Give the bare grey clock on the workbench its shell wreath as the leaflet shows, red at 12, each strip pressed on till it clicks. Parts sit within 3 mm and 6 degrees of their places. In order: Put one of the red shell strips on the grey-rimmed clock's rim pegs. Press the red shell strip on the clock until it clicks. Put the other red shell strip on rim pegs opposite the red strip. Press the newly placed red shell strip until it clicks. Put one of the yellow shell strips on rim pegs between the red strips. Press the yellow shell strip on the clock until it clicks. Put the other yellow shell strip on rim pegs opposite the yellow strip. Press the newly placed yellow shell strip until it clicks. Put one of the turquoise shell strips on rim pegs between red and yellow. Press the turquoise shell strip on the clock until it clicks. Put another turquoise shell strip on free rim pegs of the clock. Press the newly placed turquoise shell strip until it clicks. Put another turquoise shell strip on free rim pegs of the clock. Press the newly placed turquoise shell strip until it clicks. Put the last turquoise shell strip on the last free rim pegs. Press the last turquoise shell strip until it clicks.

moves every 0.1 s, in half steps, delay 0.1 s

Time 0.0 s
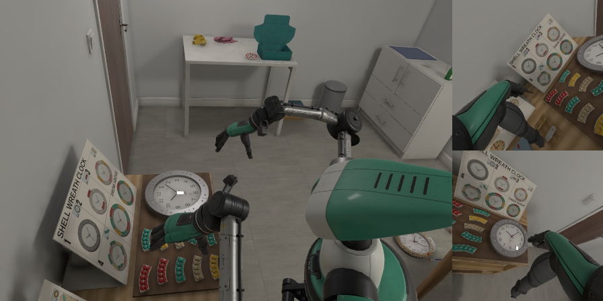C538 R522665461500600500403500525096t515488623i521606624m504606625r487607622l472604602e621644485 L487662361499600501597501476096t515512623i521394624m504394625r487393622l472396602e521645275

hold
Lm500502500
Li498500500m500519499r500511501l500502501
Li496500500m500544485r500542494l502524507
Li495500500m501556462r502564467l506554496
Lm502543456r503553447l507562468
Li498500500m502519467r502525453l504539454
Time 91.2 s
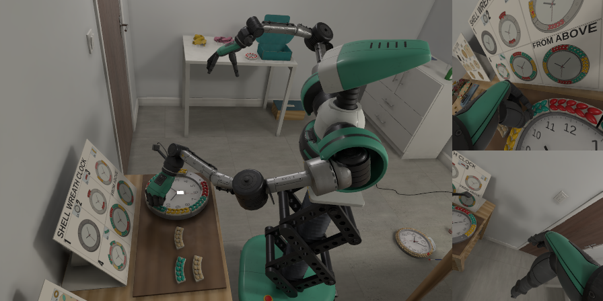C538 R509633553500600500400500509096t515488623i521606624m504606625r487607622l472604602e608599588 L453721445499600500560501580000t515460623i516445624m506456574r490460566l478461560e531659407

Li500503499m500500497r500500497
Lt501495499l501500497
Lm500500497r500500497
L501504496t502496499i500501500m500500497r500500497l500500498
Lt501505500i499495501m500500502r500500502l500500502
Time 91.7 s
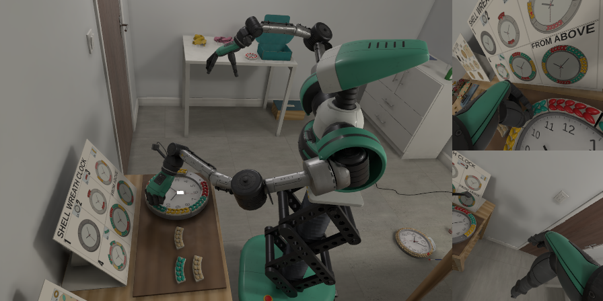C538 R508633553500600500400500509096t515488623i521606624m504606625r487607622l472604602e608599588 L453720445500600500560500580000t515460624i517447624m506456570r490460563l479461557e531659407

L501494496t500512500i498489501m500500502r500499503l500500502
L501484496500502498500t500520500i498484501
L507476489500506500500t500516500i499485500m500500502r500500502l500500502
L513478476500510500500t500508500i500491500
L522486453500516500500t500501500i500497500
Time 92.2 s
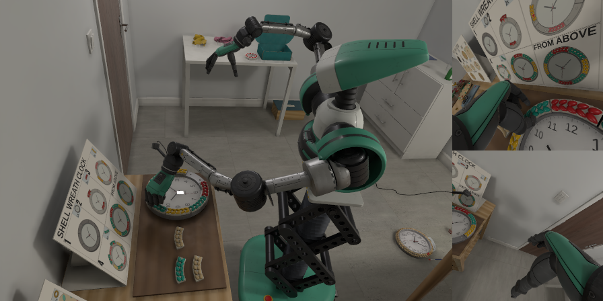C538 R507633553500600500400500509096t515488623i521606624m504606625r487607622l472604602e608599588 L454717443500600500563500578020t515478624i515431625m506456573r490460566l479461559e531658402

L530494434500524500500m500500501
L540500414500532500500
L546500403502538498500e554484368
L550500397502540498500e566472369
L550498397500540498500
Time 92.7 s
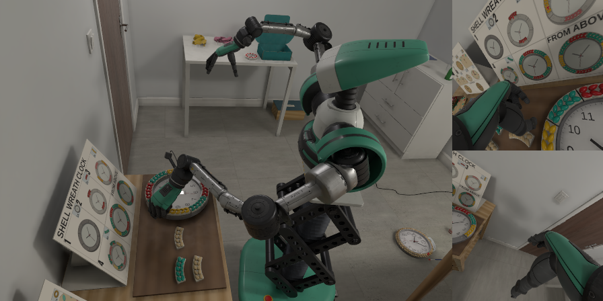C538 R507633553500600500400500509096t515488623i521606624m504606625r487607622l472604602e608599588 L463716424500600500581500559020t515478624i515429625m507456574r490460566l479461560e543655372

L550500399500540498500
L550500399502540500500
L550510399502540500500
L548520399502538500500
L541528412500534500500
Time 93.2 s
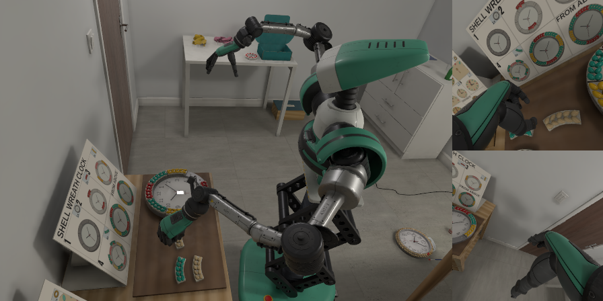C538 R508633553500600500400500509096t515488623i521606624m504606625r487607622l472604602e608599588 L476718398500600500596500527020t515478624i515429625m507456574r490460566l479461560e566647349

L533530429500528500500
L523526455500518498500
L511518472502510498500
L503510490
L501506496
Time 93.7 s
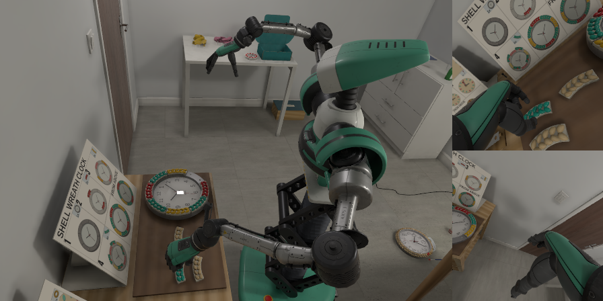C538 R508633553500600500400500509096t515488623i521606624m504606625r487607622l472604602e608599588 L482724384500600500600500509020t515478624i515429625m507456574r490460566l479461560e574643344

hold
hold
hold
R500500500 L500500500
L498504502
L499508504
